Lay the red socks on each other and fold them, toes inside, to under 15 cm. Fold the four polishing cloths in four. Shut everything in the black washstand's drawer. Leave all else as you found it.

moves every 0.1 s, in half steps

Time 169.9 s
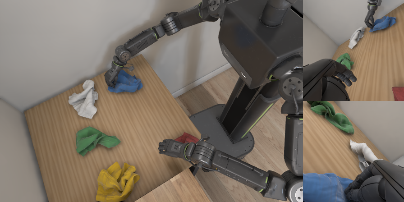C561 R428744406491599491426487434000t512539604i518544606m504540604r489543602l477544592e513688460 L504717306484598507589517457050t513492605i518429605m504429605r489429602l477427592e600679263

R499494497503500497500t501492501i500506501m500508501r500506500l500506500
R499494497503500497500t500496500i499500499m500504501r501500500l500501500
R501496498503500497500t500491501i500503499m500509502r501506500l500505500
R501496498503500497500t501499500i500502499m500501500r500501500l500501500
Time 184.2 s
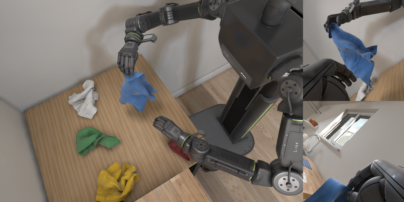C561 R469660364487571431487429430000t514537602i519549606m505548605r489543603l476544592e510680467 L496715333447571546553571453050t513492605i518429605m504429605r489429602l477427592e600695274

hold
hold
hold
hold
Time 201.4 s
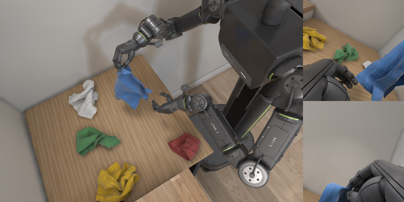C561 R460660371465574443423443473000t514538602i519549606m505548605r489543603l476544592e513693454 L493700358446536576571472564029t513479604i518439605m504436605r489436602l477435592e575692279

L494520530t500496500i500503500m500502500r500501500e486514524
L489514528t499505501i500499501m500502501r500501500e480508522
L483510525m500502500
L481508525r500501500l500501500
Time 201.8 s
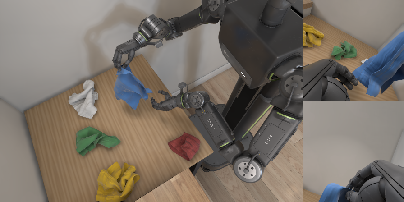C561 R460660371465574443423443473000t514538602i519549606m505548605r489543603l476544592e513692454 L490702363446536576571472564032t513482604i518438606m504438605r489437602l477435592e572694283

L481506525
L482504523i500501500r500501500
L482500518
L480498511t500499500m500501500l500501500
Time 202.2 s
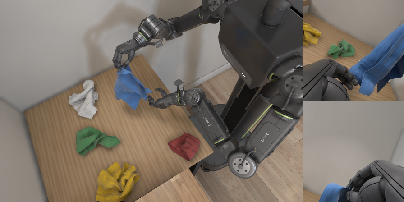C561 R460660371465574443423443473000t514538602i519549606m505548605r489543603l476544592e513692454 L488703366446537576571472564032t512483605i518439606m504438605r489438602l477436592e569696287

L480494507
L481492505r500501500
L481492505
L481492505
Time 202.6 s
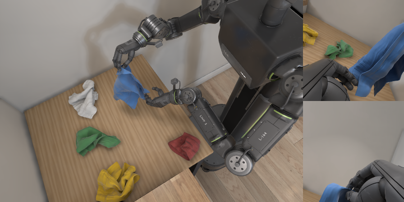C561 R460660371465574443423443473000t514538602i519549606m505548605r489543603l476544592e513692454 L483702367446537576571472564031t512482605i518439606m504439605r489439602l477437592e566695289

hold
hold
hold
L502498501
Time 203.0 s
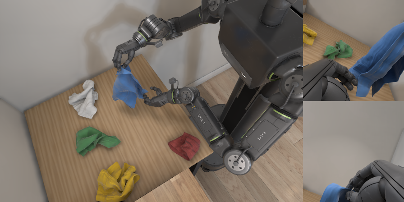C561 R460660371465574443423443473000t514538602i519549606m505548605r489543603l476544592e513692454 L482702368446537576571472564031t512482605i518439606m504439605r489439602l477437592e565695290

L502498501
hold
hold
hold
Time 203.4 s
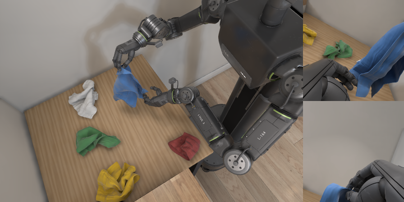C561 R460660371465574443423443473000t514538602i519549606m505548605r489543603l476544592e513692454 L482702368446537576571472564031t512482605i518439606m504439605r489439602l477437592e565695290

hold
hold
hold
hold
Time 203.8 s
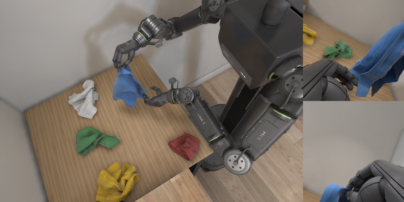C561 R460660371465574443423443473000t514538602i519549606m505548605r489543603l476544592e513692454 L482702368446537576571472564031t512482605i518439606m504439605r489439602l477437592e565695290

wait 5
L497500501t500498500i500503499r500503500l500504500
L492500503t501493499i500505499m500501500r500506500l500507500
L489502506t500499500i500502500m499500500r500503500l500503500
L488502508t500494499i500504500m500502500r500504500l500504500e486494507
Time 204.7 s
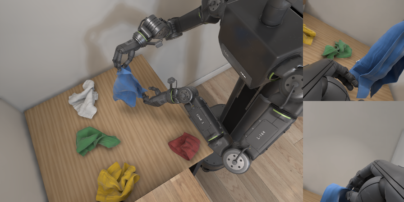C561 R460660371465574443423443473000t514538602i519549606m505548605r489543603l476544592e513692454 L480702369446536576571472564025t513479604i517442605m503440605r489443602l477442592e564695291

L486502507t499500500i500501500r500499500l500499500
L488502508t500498500i500502500m500501500r500502500l500502500
L491502505t501491498i500505499m500503500r500503500l500503500
Lt500499500i500501500m499500500r500501500l500501500
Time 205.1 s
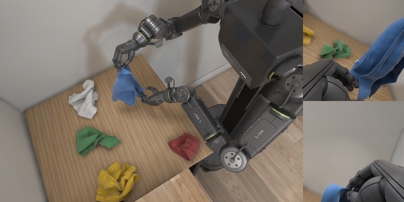C561 R460660371465574443423443473000t514538602i519549606m505548605r489543603l476544592e513692454 L478703370446537576571472564017t513473603i517446605m503442605r489446602l477444592e562694292

Lt500502500i500498500m500502500r500498500l500498500
Lt499504501i500499500m500502500r500499500l500498500
Lt500498500i500502500m500501500r500504500l500503500
Lt501489498i500506499m500502500
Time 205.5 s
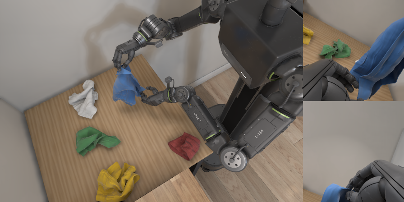C561 R460660371465574443423443473000t514538602i519549606m505548605r489543603l476544592e513692454 L478703370446537576571472564017t513475604i517446605m503443605r489447602l477444592e562694292

Lt500499500i500499500m500501500r500501500l500502500
Lt500495499i500502500m500503500r500502500l500503500
Lt501490497i500505499m500505499r500503500l500503500
Lt502484494i500510497m500506498r500503500
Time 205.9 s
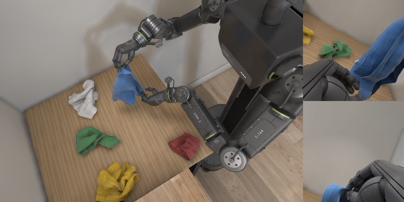C561 R460660371465574443423443473000t514538602i519549606m505548605r489543603l476544592e513692454 L478703370446537576571472564004t513466602i518450604m503447605r489450602l477448592e562694292

Lt502486494m500505498r500503500l500502500
Lt501490496i500507498m500504499r500502500l500502500
hold
Ll500502500
Lt501490496i499509497m501503499r500502500l500502500
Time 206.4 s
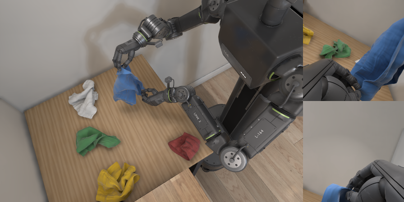C561 R460660371465574443423443473000t514538602i519549606m505548605r489543603l476544592e513692454 L478703370446537576571472564000t514462601i518451605m503451604r489452602l477451592e562694292

Lm501504499l500502500
Lt501489496r500502500
hold
Lt501489495i499510496r500501500l500501500
Lt501489495i499511496m500503499r500502500
Ll500501500
hold
Lt501488495
Lm500503499l500501500
hold
Li499512496
hold
Lt501488494m500503499
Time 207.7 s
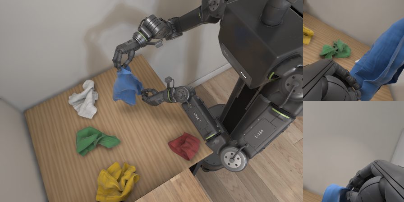C561 R460660371465574443423443473000t514538602i519549606m505548605r489543603l476544592e513692454 L478703370446537576571472564000t513462602i517450605m504453604r489456602l476454592e562694292

Lm500504499r500501500
L504496495494504504500i500512496l500501500
R504502502501498498500 L506492485485510509500
R504504502499496497500 L510490476474516515500t502487494
R503506503500494496500 L512486470468520519500i500513496
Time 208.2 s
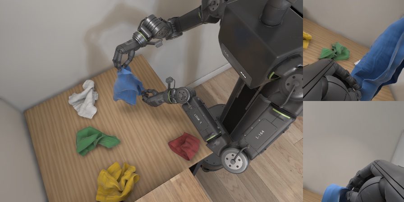C561 R460661371466574443423443472000t514538602i519549606m505548605r489543603l476544592e513692455 L479702368448539576575479563000t513462602i517451605m504454604r489457602l476455592e562693290

R503506503 L512486466466520520500
R503506503499494497500 L514486467466520520500t501486493i500513495r500501500
R503506503499494497500 L511486468466520520500m500504499l501501500e506462453
R503506503500494496500 L513488469466522520500e506460455
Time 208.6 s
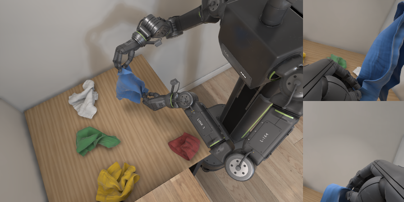C561 R460662371469575441422444470000t514538602i519549606m505548605r489543603l476544592e514692457 L480700363451548573583499556000t514462602i518451606m504454604r489458602l477455592e564688283

R503506503 L511486468466522520500m500504498e508458456
R503506503500496496500 L513486469466522520500t501486494e509460458
R503506503499496497500 L513486469466520520500e510460461
R503506503499494497500 L513488469466520520500
